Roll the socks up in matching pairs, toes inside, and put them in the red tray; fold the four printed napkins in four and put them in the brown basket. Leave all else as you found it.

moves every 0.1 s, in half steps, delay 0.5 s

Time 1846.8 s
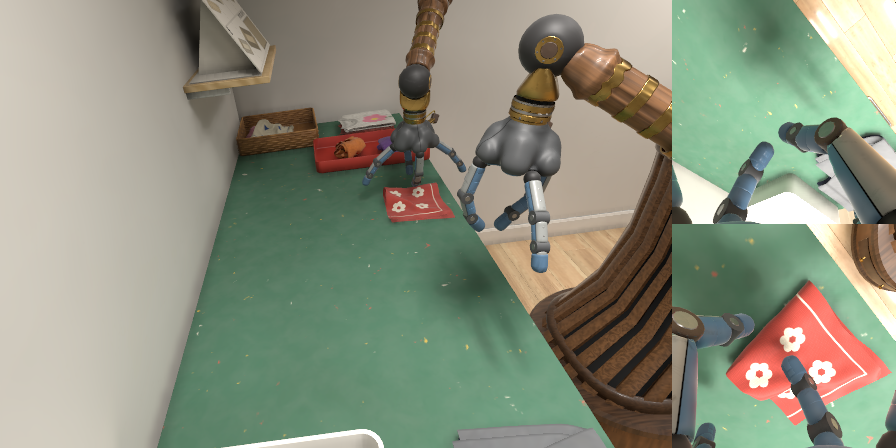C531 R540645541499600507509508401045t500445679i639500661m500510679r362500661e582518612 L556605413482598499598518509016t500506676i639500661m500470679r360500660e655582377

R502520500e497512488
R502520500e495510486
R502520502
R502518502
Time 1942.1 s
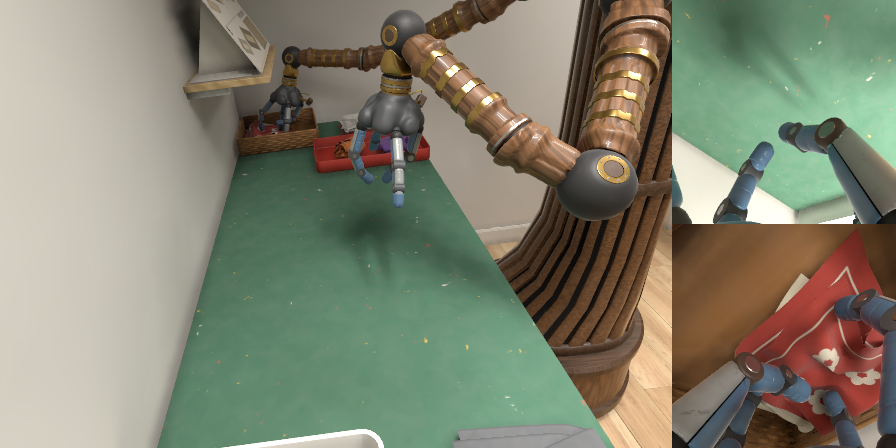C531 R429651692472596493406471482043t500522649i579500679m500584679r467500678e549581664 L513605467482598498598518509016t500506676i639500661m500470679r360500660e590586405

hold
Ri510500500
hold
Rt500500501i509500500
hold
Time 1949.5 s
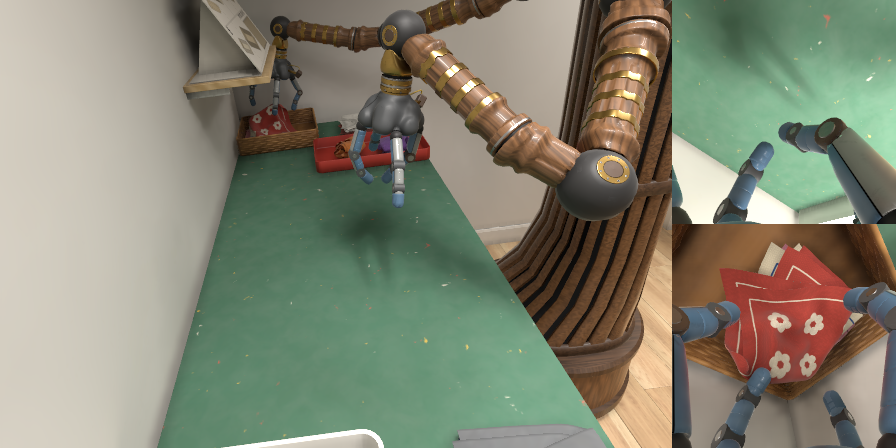C531 R426626692476597497404475490137t500428679i590500679m500584679r465500679e544569666 L513605467482598498598518509016t500506676i639500661m500470679r360500660e590586405

R506514500
R506516500500498500500
R506516500
R506516498500498500500
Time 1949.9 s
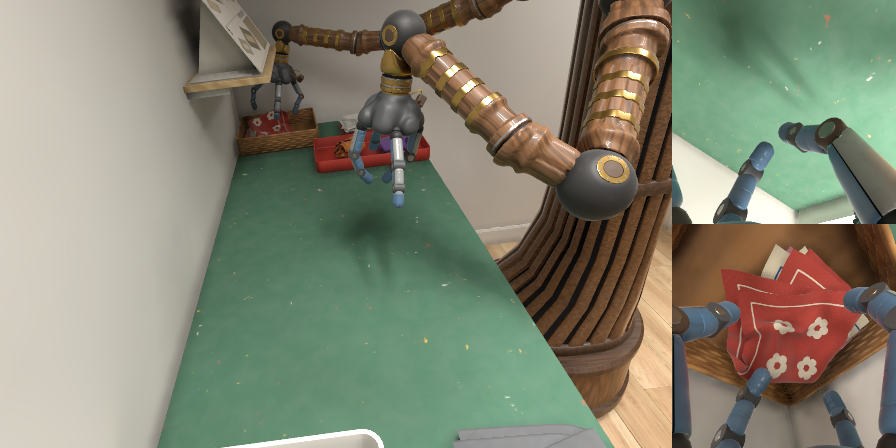C531 R426630692475597498404475489137t500428679i590500679m500584679r465500679e545573666 L513605467482598498598518509016t500506676i639500661m500470679r360500660e590586405

R506516500
R506516500
R506514500500498500500
R504508498
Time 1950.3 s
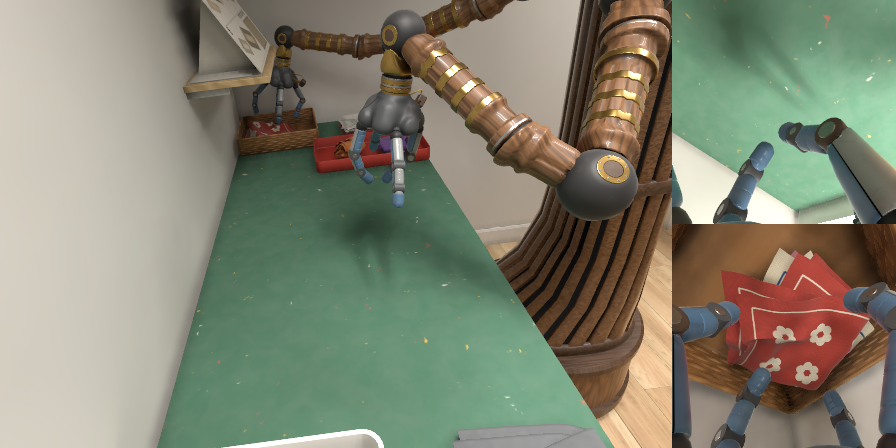C531 R427634692474597497404474487137t500428679i590500679m500584679r465500679e546574666 L513605467482598498598518509016t500506676i639500661m500470679r360500660e590586405

hold
hold
hold
hold
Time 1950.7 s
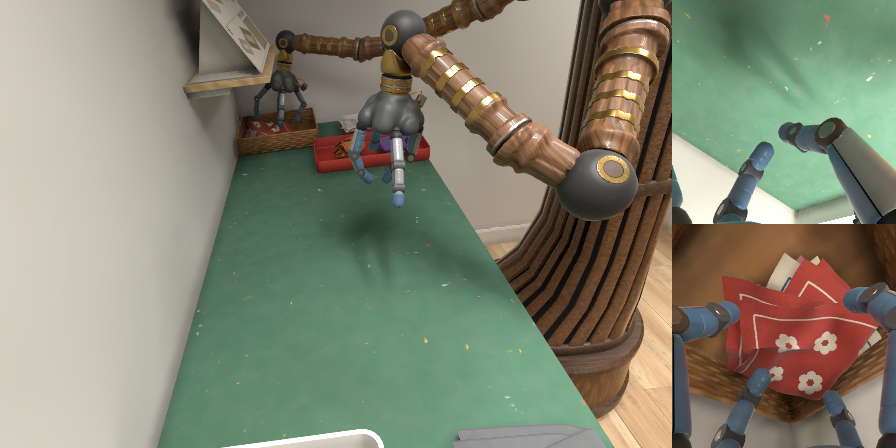C531 R428638692475597497404474486137t500428679i590500679m500584679r465500679e546576665 L513605467482598498598518509016t500506676i639500661m500470679r360500660e590586405

Rt500514500i487500501r507500501
Rt500513504i482500501
Rt500511504i493500504r507500501
Rt500514503i493500503r508500499
Rt500519500i493500503r509500499
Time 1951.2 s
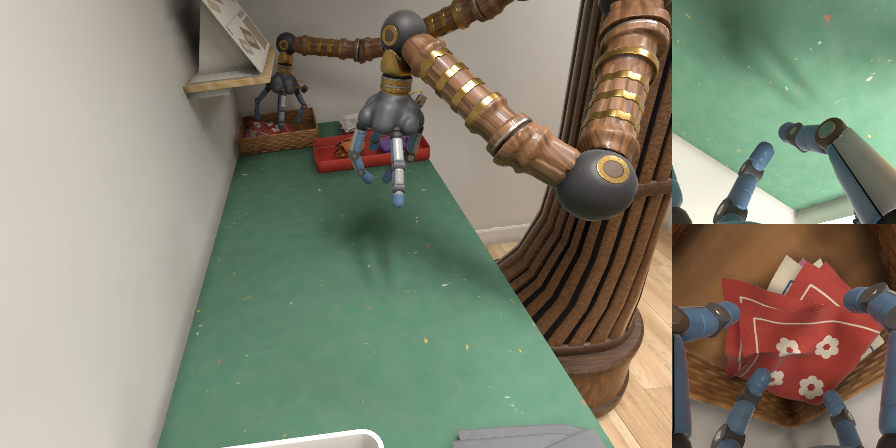C531 R428639692475597497404474486137t500428679i590500679m500584679r465500679e546576665 L513605467482598498598518509016t500506676i639500661m500470679r360500660e590586405

Rt500521498i490500502
Rt500521496i490500502
Rt500521495i490500502
Rt500520494i489500501
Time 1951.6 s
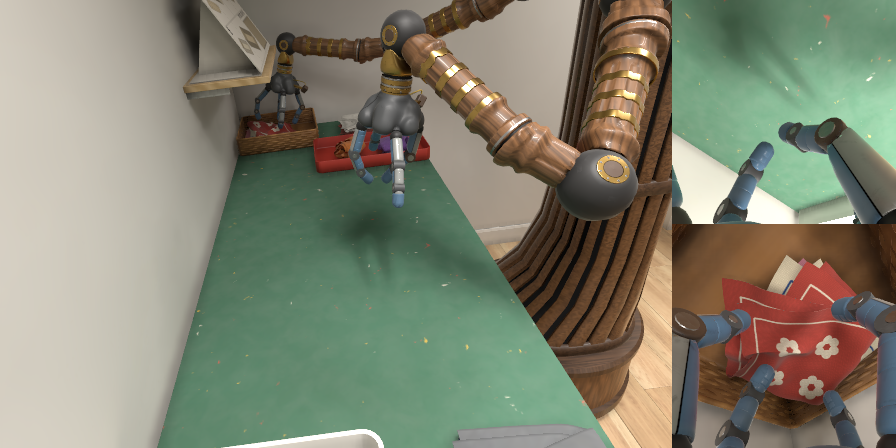C531 R428639692475597497404474486121t500444683i578500682m500584679r473500680e546576665 L513605467482598498598518509016t500506676i639500661m500470679r360500660e590586405

Rt500519494i488500500
Rt500519492i487500500
Rt500519491i487500499
R504498500t500518490i488500499
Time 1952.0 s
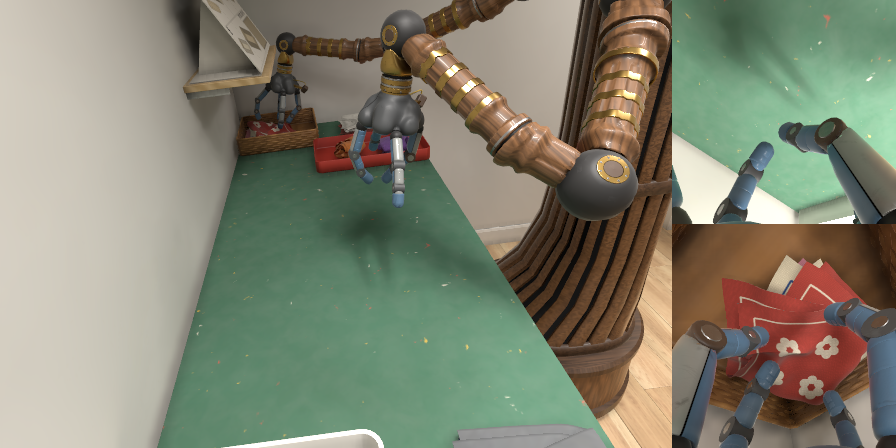C531 R428639692475597497404474486093t500472679i566500685m500584679r480500679e546576665 L513605467482598498598518509016t500506676i639500661m500470679r360500660e590586405

R510504503498496500500t500517489i487500499
R518512505496492502500t500517485i488500499
R520516507494490502500t500512488i488500498
R521514509492490501500i487500497
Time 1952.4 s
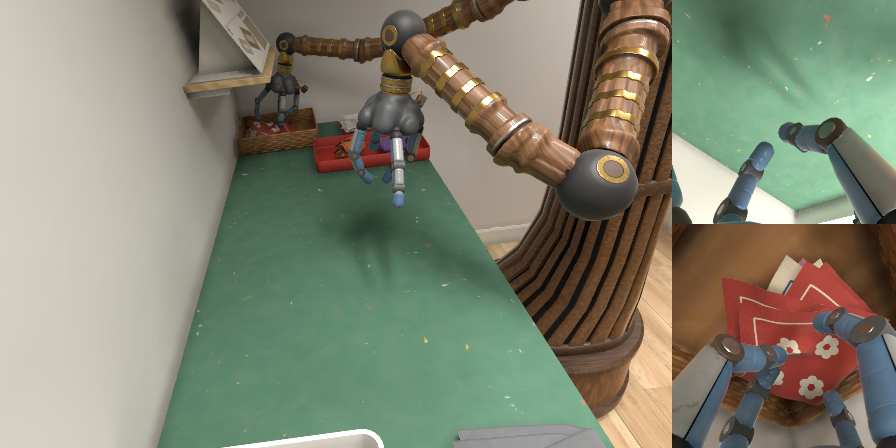C531 R428639692475597497404474486068t500497670i551500685m500584679r480500679e546576665 L513605467482598498598518509016t500506676i639500661m500470679r360500660e590586405

R518514507492488501500t500503495i487500497
R518514505494490500500t500502496i488500497
R512506503496494500500t500501496i492500498
hold
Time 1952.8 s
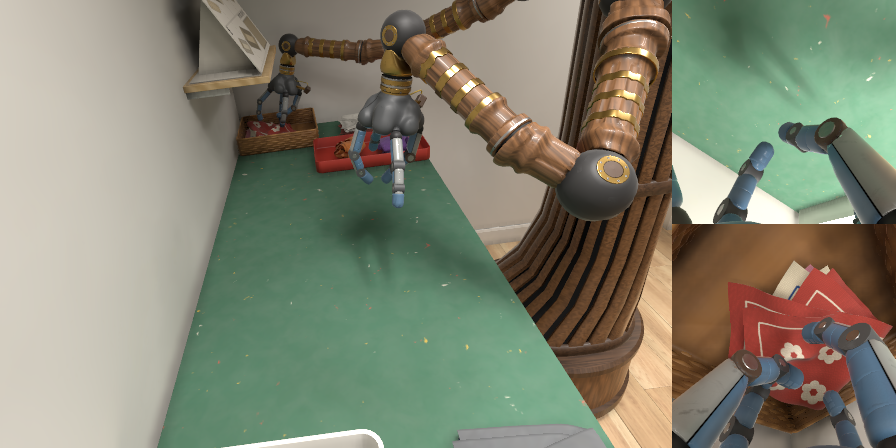C531 R430642693474596493405473482047t500518654i536500683m500584679r480500679e549578667 L513605467482598498598518509016t500506676i639500661m500470679r360500660e590586405

Rt500500499
R504498498
Rt500500501
R504498498
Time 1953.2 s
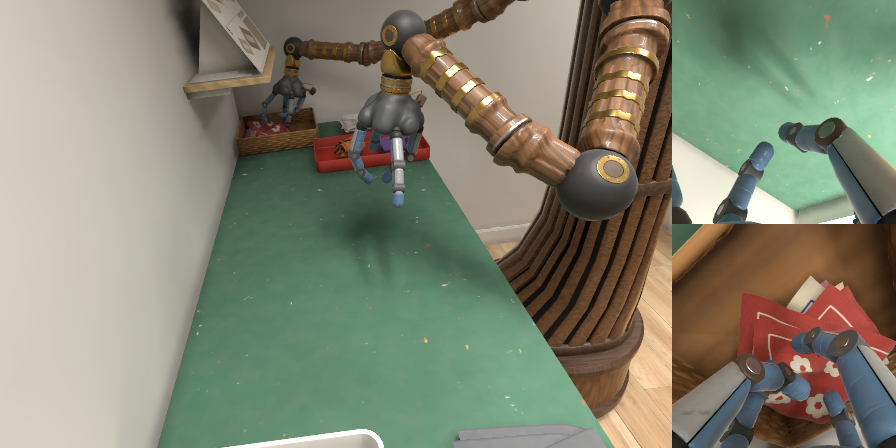C531 R433645694475596486407472476043t500522648i522500680m500584679r480500679e550579668 L513605467482598498598518509016t500506676i639500661m500470679r360500660e590586405

R501504488504500500500t500500502
R501510478506500502500t500500502e502512494
R500512470506500502500t500499503
R500510474506500502500t500499503
R501510482
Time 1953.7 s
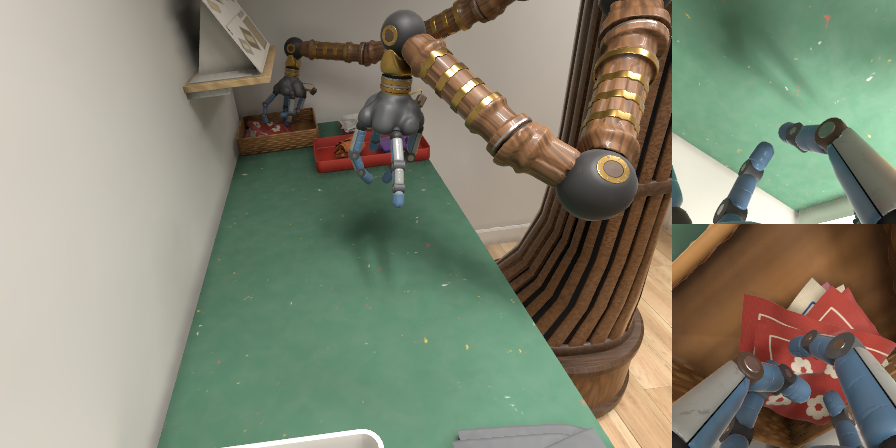C531 R433645694475596486407472476043t500522648i520500679m500584679r480500679e550579668 L513605467482598498598518509016t500506676i639500661m500470679r360500660e590586405

R504508494
R502504500498500500500
R502504500
R502504500498500500500
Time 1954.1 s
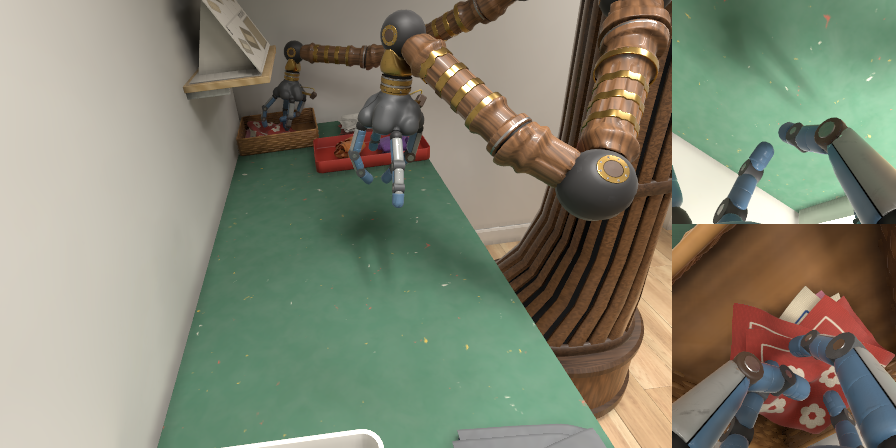C531 R433648689474596491407473475044t500521651i520500679m500584679r480500679e552583667 L513605467482598498598518509016t500506676i639500661m500470679r360500660e590586405

R502506500
hold
hold
hold
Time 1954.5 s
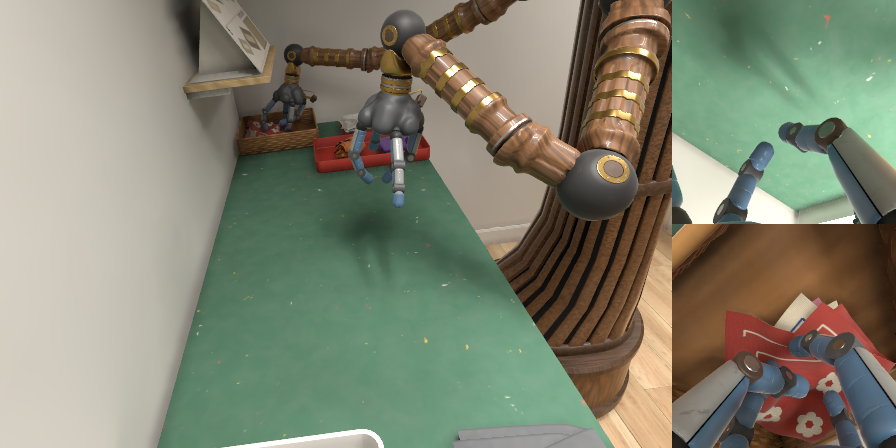C531 R433650689474596490407473475044t500521652i520500679m500584679r480500679e552584666 L513605467482598498598518509016t500506676i639500661m500470679r360500660e590586405

hold
R503498492500504500500
R503498484500510500500
R501498482502510500500
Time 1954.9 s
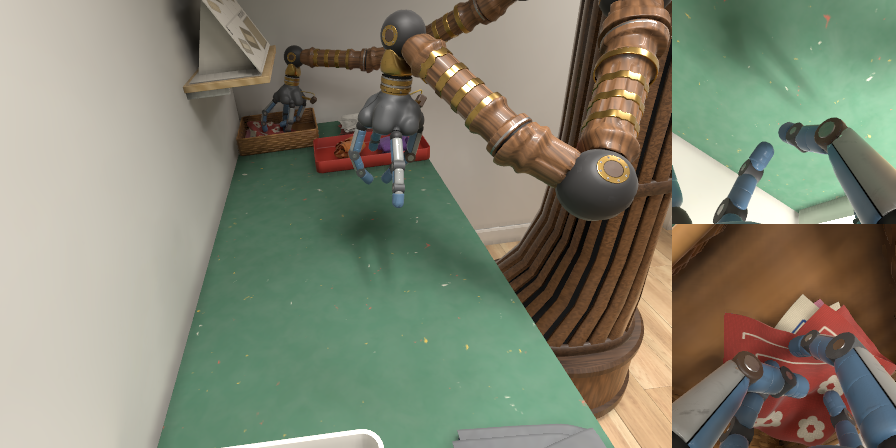C531 R433651689474596490407472475044t500521652i520500679m500584679r480500679e551583666 L513605467482598498598518509016t500506676i639500661m500470679r360500660e590586405

R501496482502510500500
R501498482502510500500
R501498482502510502500
R501498482502510502500
R501498484502510500500
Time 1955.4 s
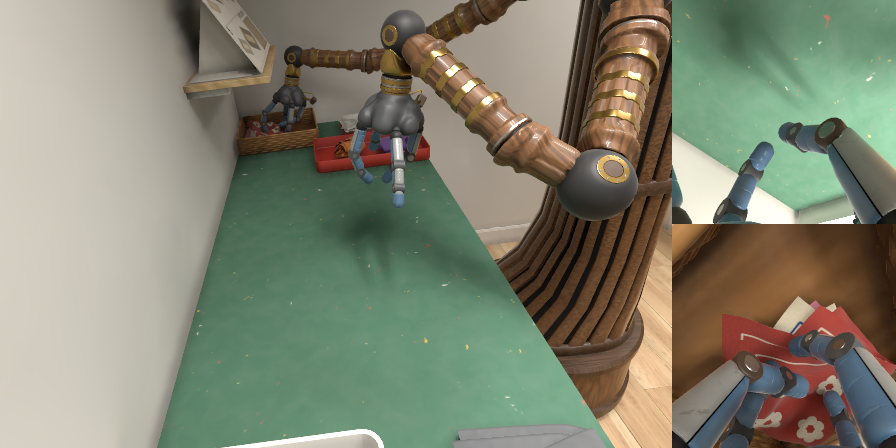C531 R433651687474596491406473480044t500521652i520500679m500584679r480500679e552586665 L513605467482598498598518509016t500506676i639500661m500470679r360500660e590586405

R501498488
hold
hold
hold
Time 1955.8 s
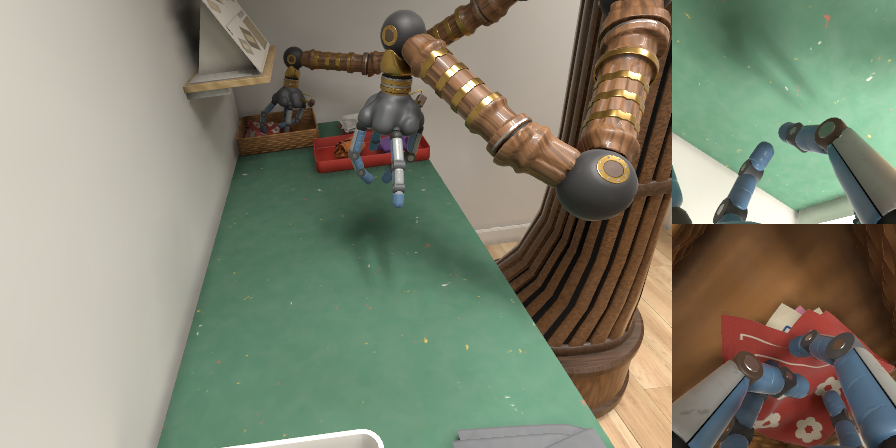C531 R432651683473596495405472486044t500521652i520500679m500584679r480500679e554589663 L513605467482598498598518509016t500506676i639500661m500470679r360500660e590586405

hold
hold
R498496494500502500500
R495496488500506500500
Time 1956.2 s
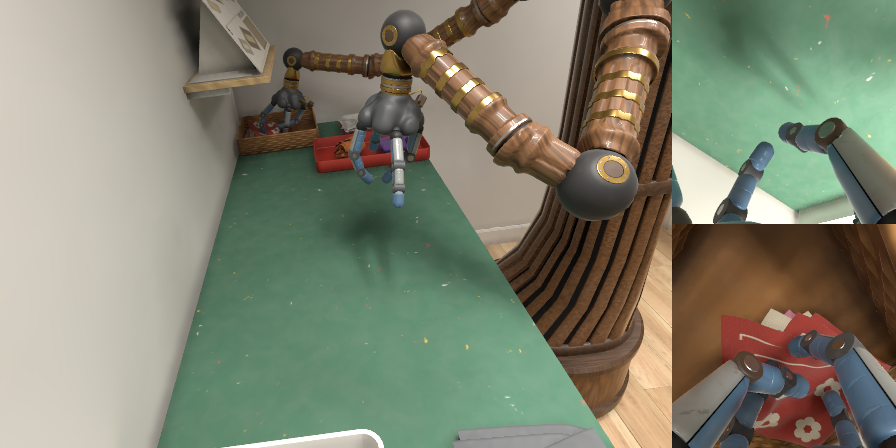C531 R432651682473596496404473490044t500521652i520500679m500584679r480500679e554590663 L513605467482598498598518509016t500506676i639500661m500470679r360500660e590586405

R493498486502508502500
R493498486502506502500
R495498486500506500500
R495496488500508500500
R493496488502506500500
R493498488502506500500
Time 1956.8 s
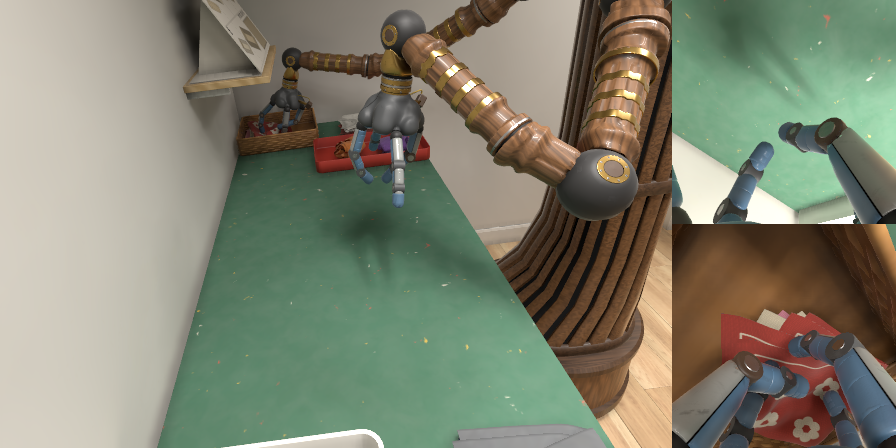C531 R431651680473596498404472493044t500521652i520500679m500584679r480500679e553590662 L513605467482598498598518509016t500506676i639500661m500470679r360500660e590586405

R497498490
R502498496
hold
hold
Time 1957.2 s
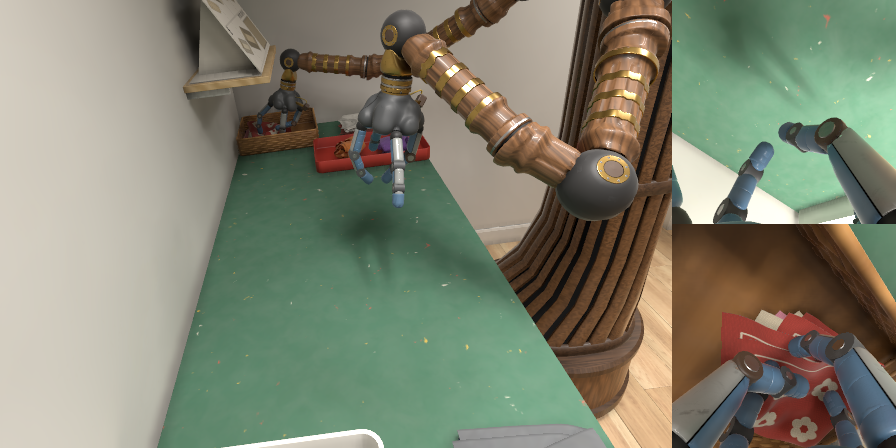C531 R429650677473596500404473498044t500521652i520500679m500584679r480500679e551589660 L513605467482598498598518509016t500506676i639500661m500470679r360500660e590586405

Rm500486500
Rm500484500
Rm500486500
hold
hold
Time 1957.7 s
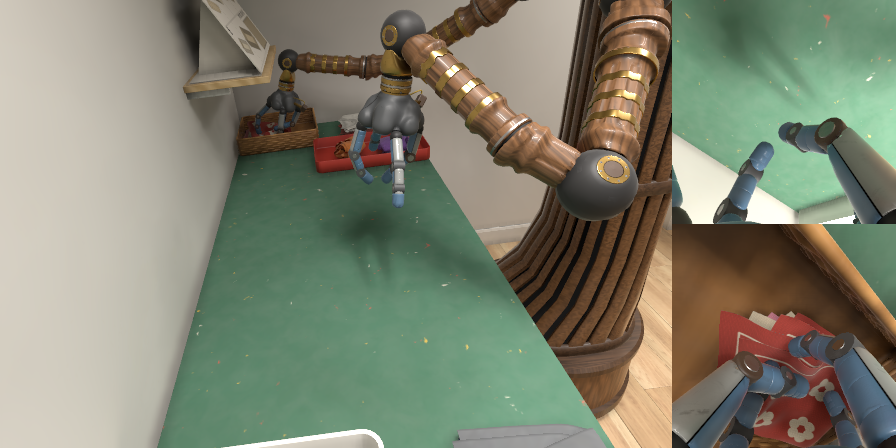C531 R428650676473596501404473499044t500521652i520500679m500584679r480500679e551589659 L513605467482598498598518509016t500506676i639500661m500470679r360500660e590586405

hold
hold
hold
hold
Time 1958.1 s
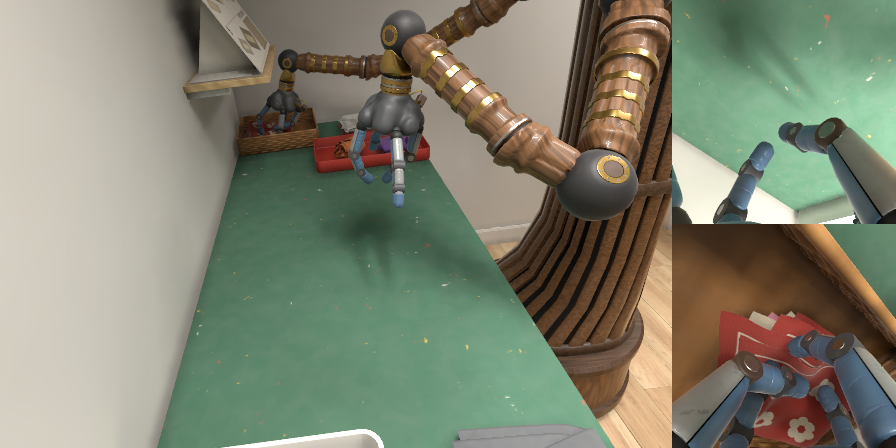C531 R428650676473596501404473499029t500521652i520500679m500569679r480500679e551589659 L513605467482598498598518509016t500506676i639500661m500470679r360500660e590586405

R500496496500502496500
R500496494500502494500
R499496492499502492500
R499498492501504490500
R497496492501504490500
R499496492501502492500
R499494492501502492500
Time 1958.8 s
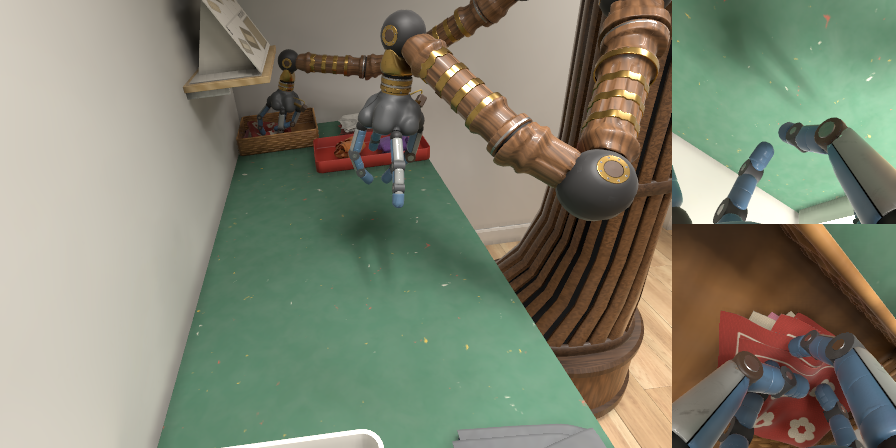C531 R428650676475597501403475500028t500521652i520500679m500568679r480500679e549587658 L513605467482598498598518509016t500506676i639500661m500470679r360500660e591586405

R500496494501504490500
R499494492499502492500
R501496492499502492500
hold
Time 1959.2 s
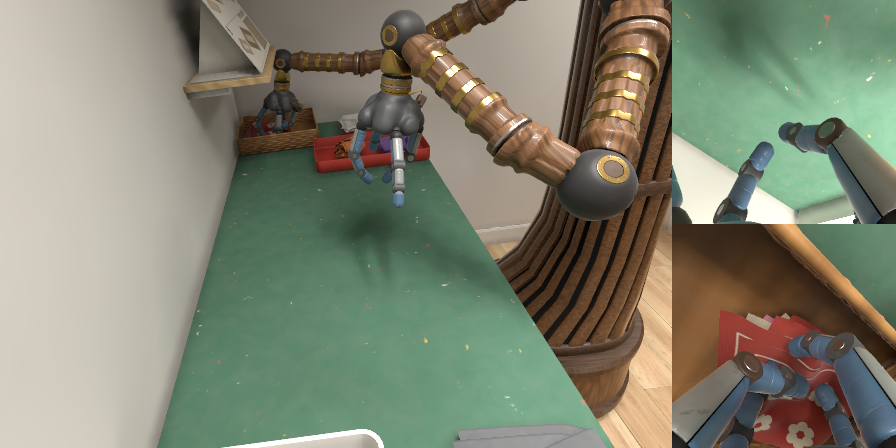C531 R427650675481598501402481502028t500521652i520500679m500568679r480500679e544581656 L513605467482598498598518509016t500506676i639500661m500470679r360500660e590586405

hold
R504498500
hold
hold
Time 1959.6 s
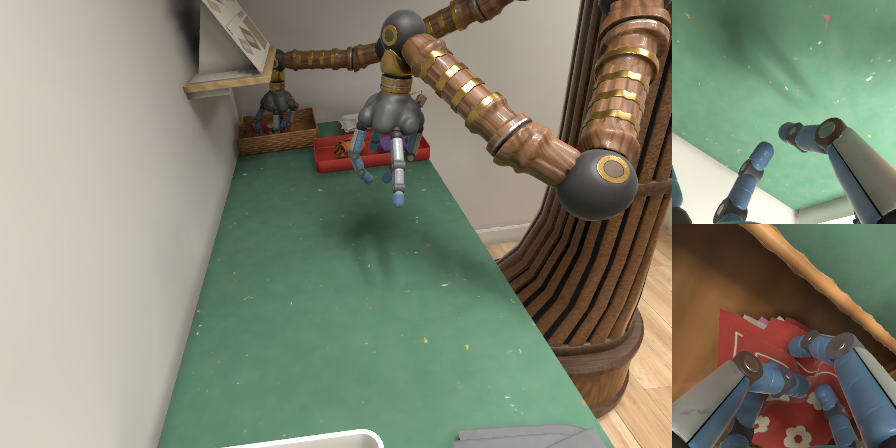C531 R427650673488599502401488504028t500521652i520500679m500568679r480500679e538574652 L513605467482598498598518509016t500506676i639500661m500470679r360500660e590586405

hold
hold
R506496498
hold
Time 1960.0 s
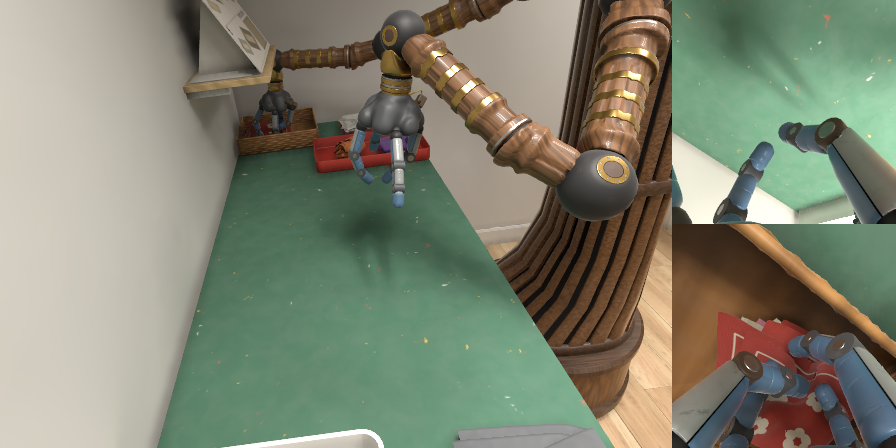C531 R427650673490599502401490504028t500521652i520500679m500568679r480500679e537573651 L513605467482598498598518509016t500506676i639500661m500470679r360500660e591586405

R506498500
hold
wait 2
Rm500517500
hold
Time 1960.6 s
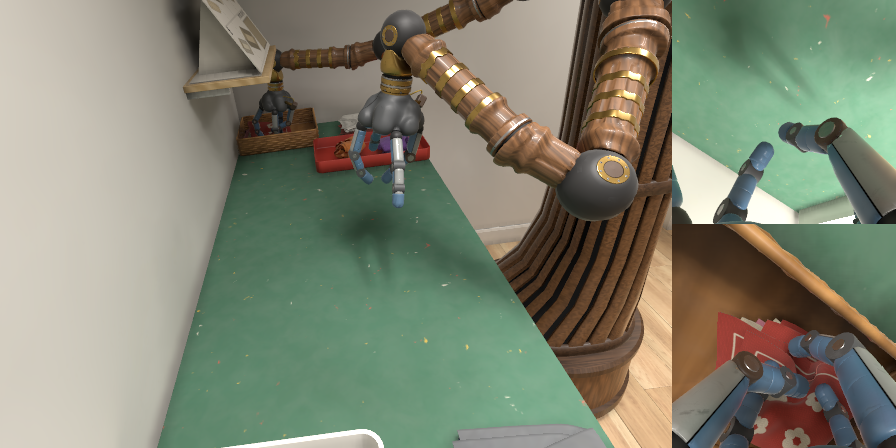C531 R427650673489599502401489504028t500521652i520500679m500568679r480500679e537573651 L513605467482598498598518509016t500506676i639500661m500470679r360500660e591586405

Rm500517499
Rm500510499
hold
hold
hold
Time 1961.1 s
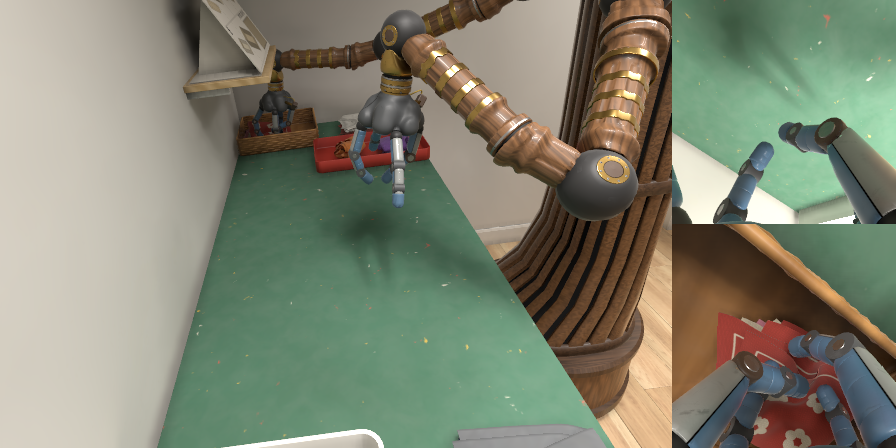C531 R427650673490599502401489504040t500521652i520500679m500580680r480500679e537573652 L513605467482598498598518509016t500506676i639500661m500470679r360500660e591586405

hold
hold
R504496502494500500500
R504494504486500503500
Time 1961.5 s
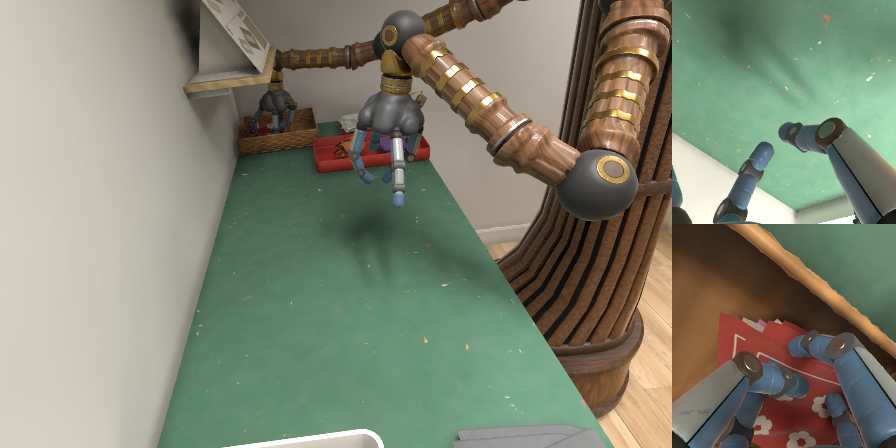C531 R427650673490599502401489504049t500521652i520500679m500589679r480500679e537573652 L513605467482598498598518509016t500506676i639500661m500470679r360500660e591586405

R506494504482500503500
R508496503482500503500
R508494505488500503500
R511496509
R511496509
R513498509
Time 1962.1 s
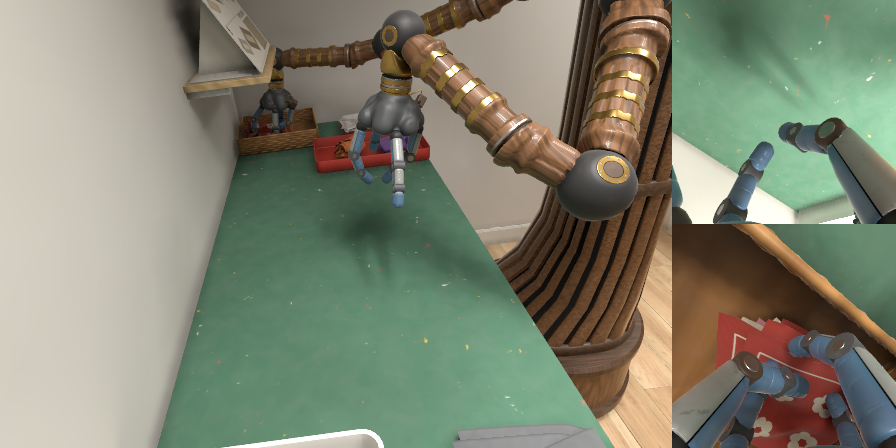C531 R427650673488599494401489505049t500521652i520500679m500589679r480500679e537572653 L513605467482598498598518509016t500506676i639500661m500470679r360500660e591586405

R513498509
R513498509
hold
hold
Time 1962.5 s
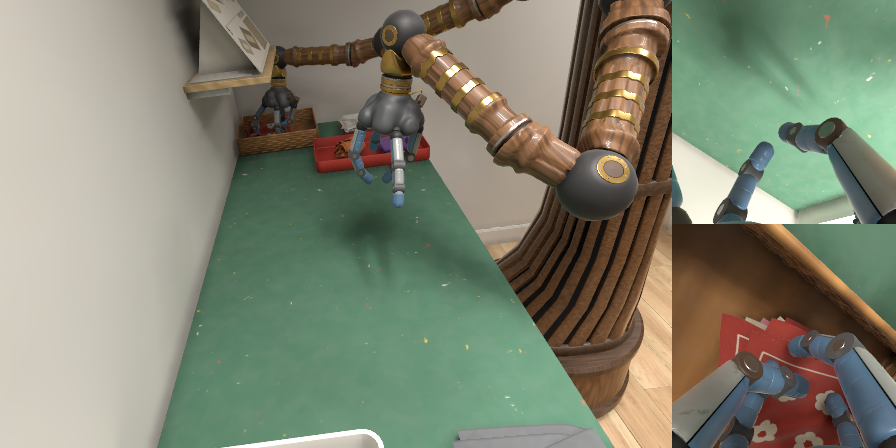C531 R428649675487599489401488506049t500521652i520500679m500589679r480500679e538572655 L513605467482598498598518509016t500506676i639500661m500470679r360500660e591586405

hold
hold
hold
R506498498506500500500
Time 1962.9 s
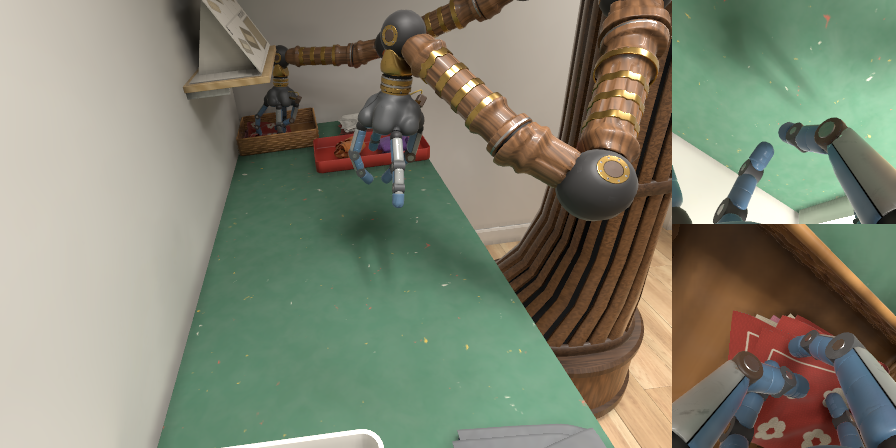C531 R430649677487599489401488506049t500521652i520500679m500589679r480500679e540573656 L513605467482598498598518509016t500506676i639500661m500470679r360500660e591586405

R506500496514500501500
R506502494518500501500
R506502494518500501500
R506500494516500501500
R506500494514500501500
R504500498510500501500
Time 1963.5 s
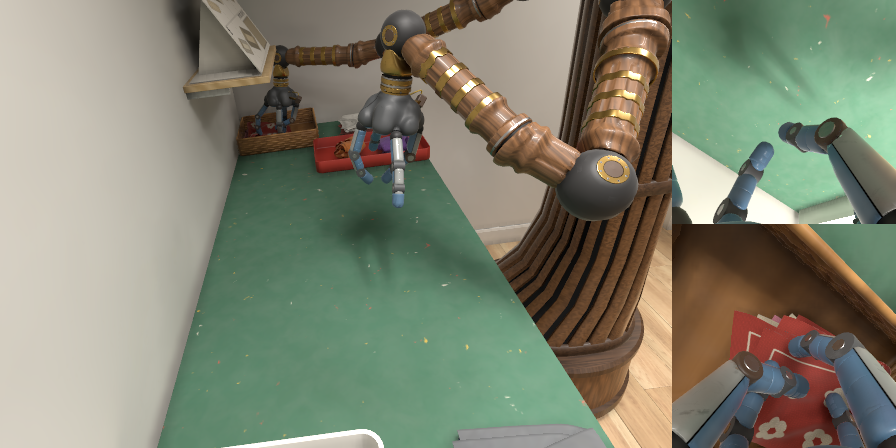C531 R430649677488599492401488505049t500521652i520500679m500589679r480500679e541576656 L513605467482598498598518509016t500506676i639500661m500470679r360500660e591586405

hold
hold
hold
hold
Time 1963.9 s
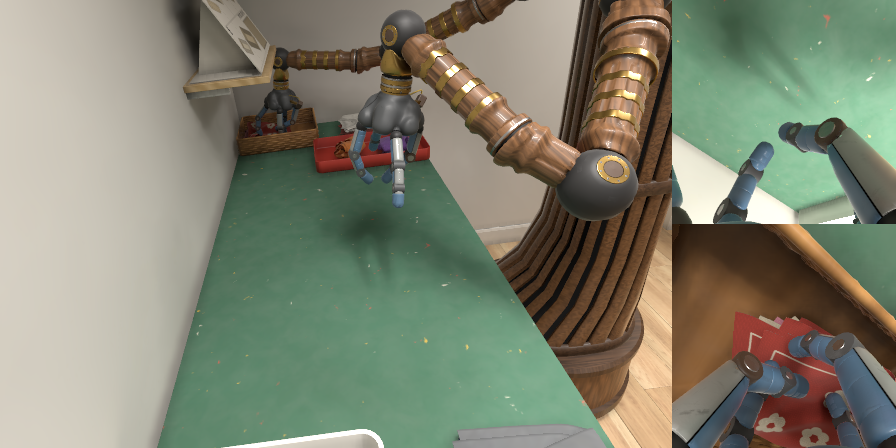C531 R431650676487599505401487504049t500521652i520500679m500589679r480500679e544582655 L513605467482598498598518509016t500506676i639500661m500470679r360500660e590586405

R498496496
R494496494
R491496493
R491496493
R491496493
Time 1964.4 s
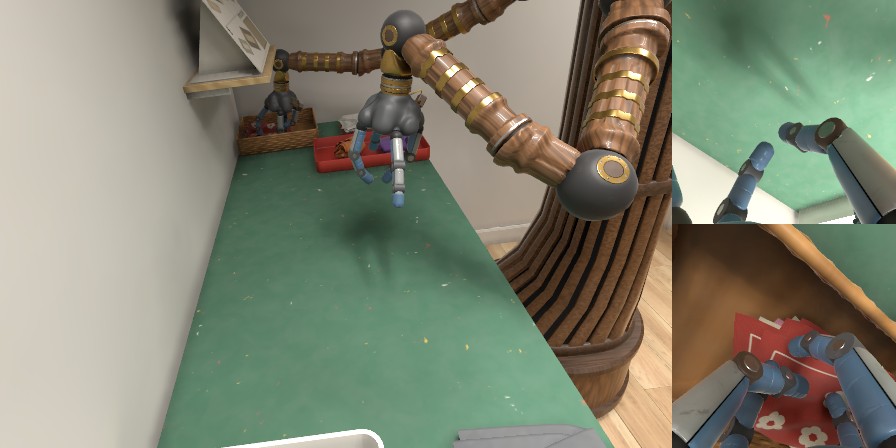C531 R431650676486599508401486503049t500521652i520500679m500589679r480500679e544582655 L513605467482598498598518509016t500506676i639500661m500470679r360500660e591586405

R494498494
hold
hold
R502498500
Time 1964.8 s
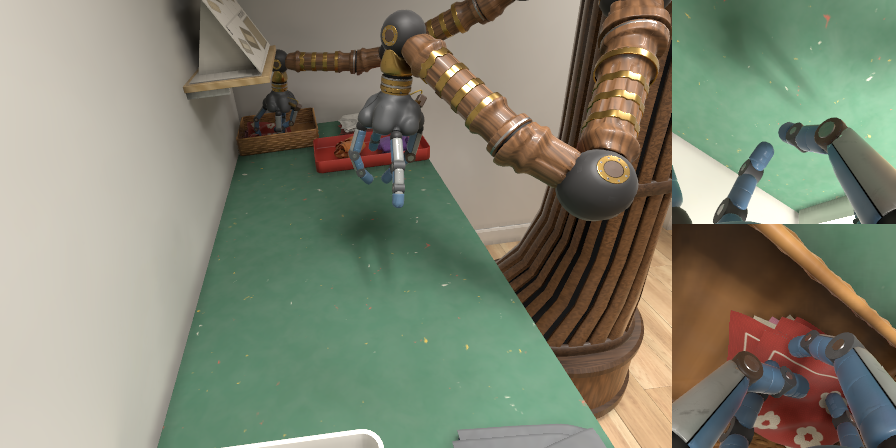C531 R428650675487599507401486503049t500521652i520500679m500589679r480500679e542580654 L513605467482598498598518509016t500506676i639500661m500470679r360500660e591586405

hold
hold
hold
R506496506
R509496513
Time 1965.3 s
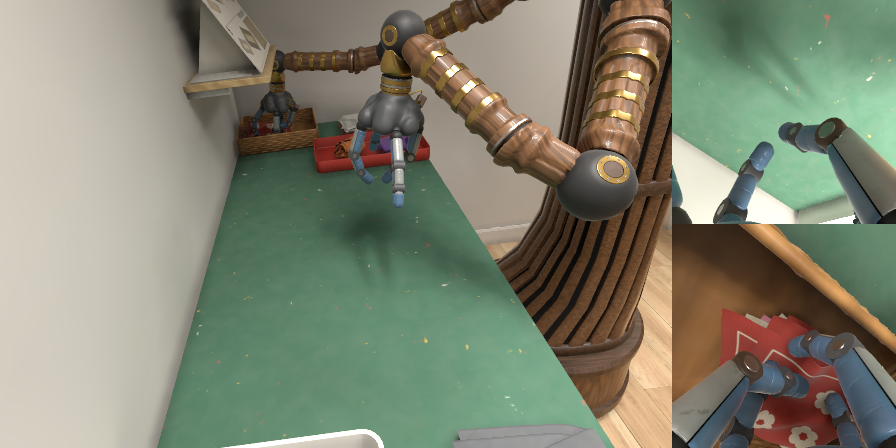C531 R427650674486599508401486503049t500521652i520500679m500589679r480500679e540578653 L513605467482598498598518509016t500506676i639500661m500470679r360500660e591586405

R511498517
R511498515502500500500
R511498515e499490508
R509498515
R509498515
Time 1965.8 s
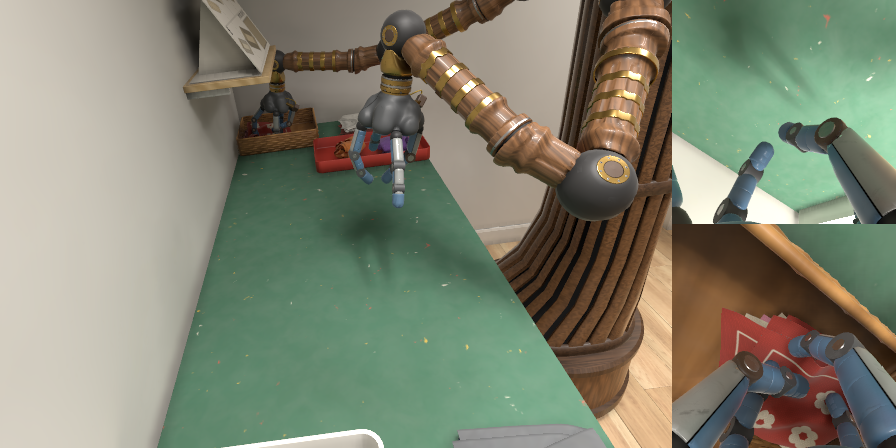C531 R427650675486599508401486503049t500521652i520500679m500589679r480500679e541578653 L513605467482598498598518509016t500506676i639500661m500470679r360500660e591586405

R511498513
R509494509
R504490504
R502488498498500500500
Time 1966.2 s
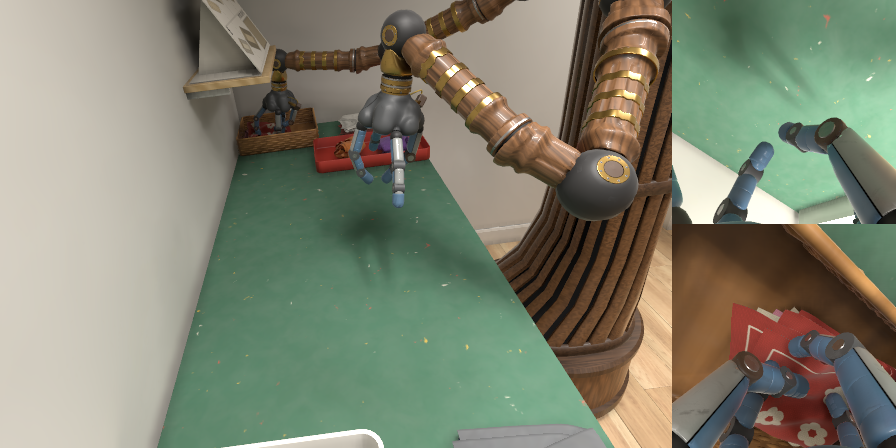C531 R429650679487599509401486503049t500521652i520500679m500589679r480500679e542578656 L513605467482598498598518509016t500506676i639500661m500470679r360500660e591586405

R502488498
hold
hold
hold
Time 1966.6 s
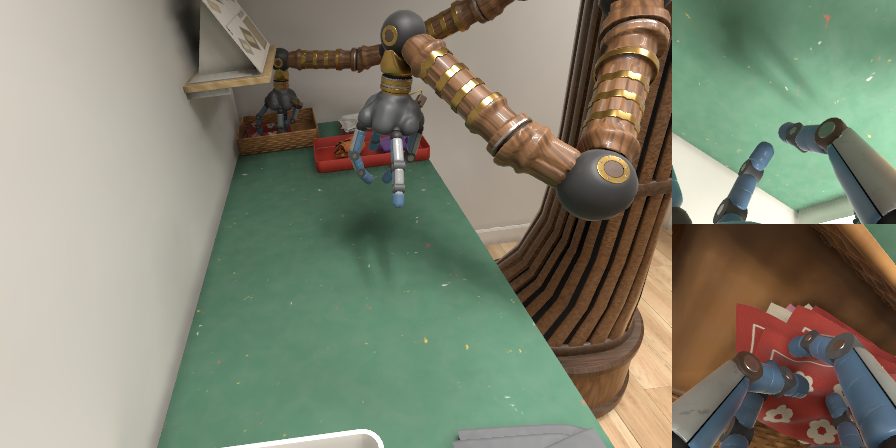C531 R430650681487599508401486503049t500521652i520500679m500589679r480500679e543579657 L513605467482598498598518509016t500506676i639500661m500470679r360500660e591586405

R512498495500498502500
R519498491500496502500
R523502490500496502500
R519500491500496502500
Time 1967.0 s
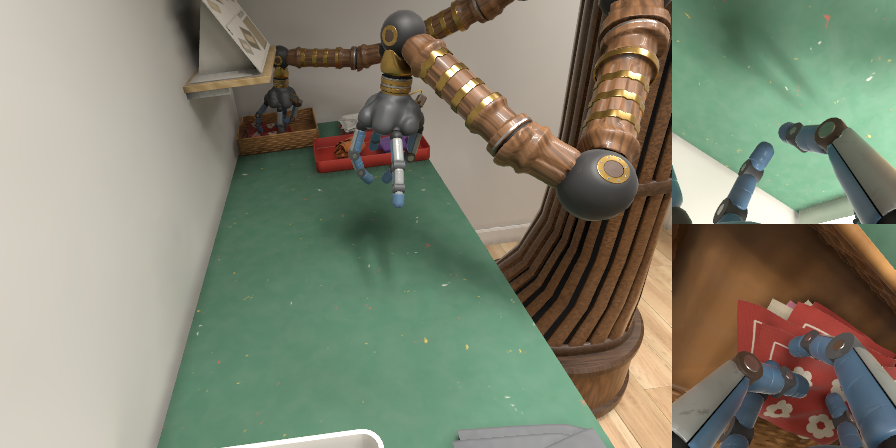C531 R430648681487599508401486503049t500521652i520500679m500589679r480500679e543578658 L513605467482598498598518509016t500506676i639500661m500470679r360500660e591586405

R513502491
R506502498
R502506500502500500500
R502504498
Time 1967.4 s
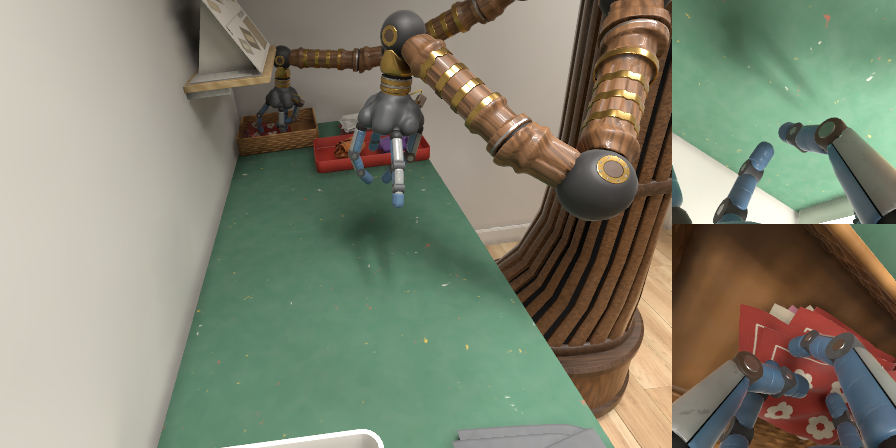C531 R432648680485599508401485501049t500521652i520500679m500589679r480500679e547584659 L513605467482598498598518509016t500506676i639500661m500470679r360500660e591586405

R504504498502500500500
R504502500
hold
R502498500
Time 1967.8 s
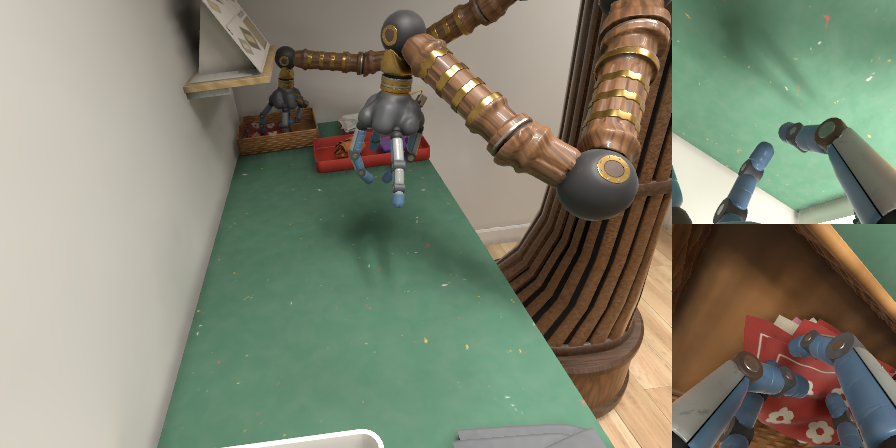C531 R434649679485599508401485500049t500521652i520500679m500589679r480500679e549586660 L513605467482598498598518509016t500506676i639500661m500470679r360500660e591586405

hold
hold
hold
hold
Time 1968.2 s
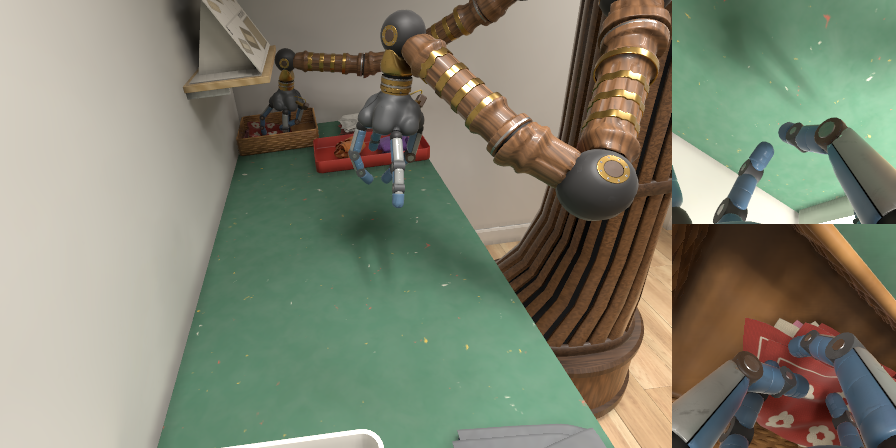C531 R434650679485598509401485500049t500521652i520500679m500589679r480500679e549586659 L513605467482598498598518509016t500506676i639500661m500470679r360500660e591586405

hold
R500498500
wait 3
R500498496
R495496492
R493496490
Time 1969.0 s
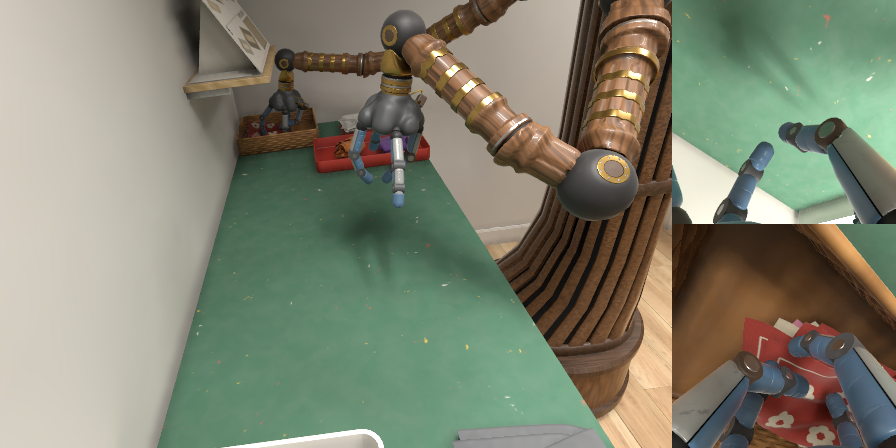C531 R434650679485598509401485500049t500521652i520500679m500589679r480500679e549586659 L513605467482598498598518509016t500506676i639500661m500470679r360500660e591586405

R493498490500502500500
R493498490
R493496492
R493496492
R493496492500502502500
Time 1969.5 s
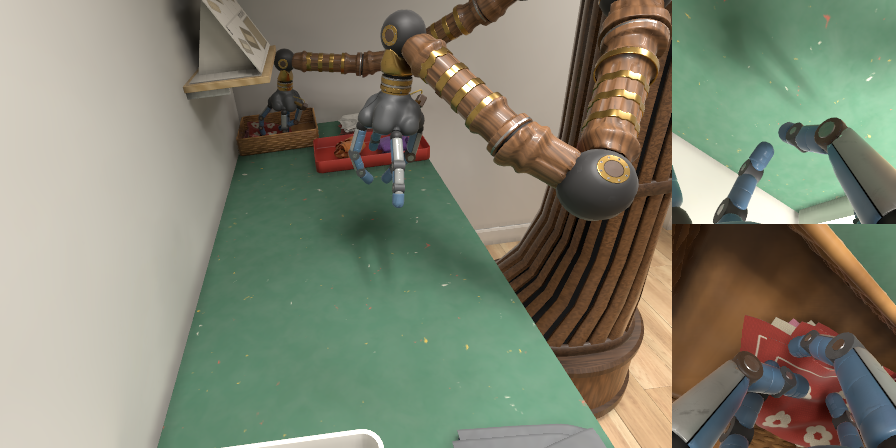C531 R433650678485598509401485500049t500521652i520500679m500589679r480500679e547585658 L513605467482598498598518509016t500506676i639500661m500470679r360500660e591586405

R498498494
hold
hold
hold
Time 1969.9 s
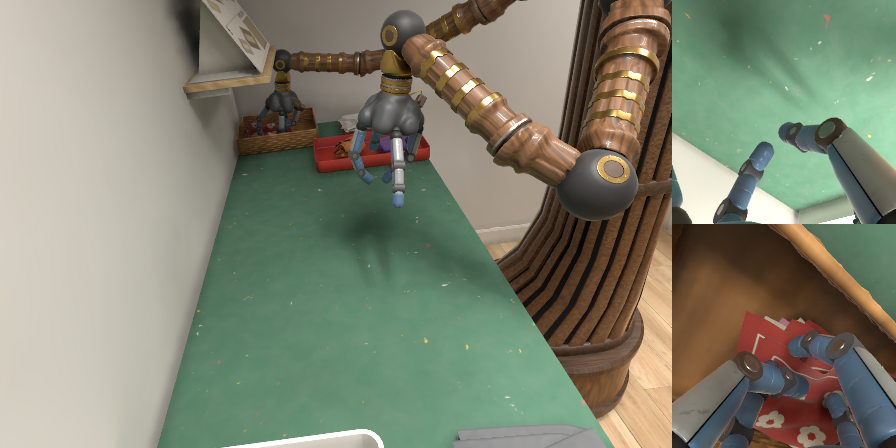C531 R431650676485598509401485501049t500521652i520500679m500589679r480500679e545583656 L513605467482598498598518509016t500506676i639500661m500470679r360500660e591586405

hold
R500498500498500496500
R498498498497500492500
R498496498497500492500
R500496498497500492500
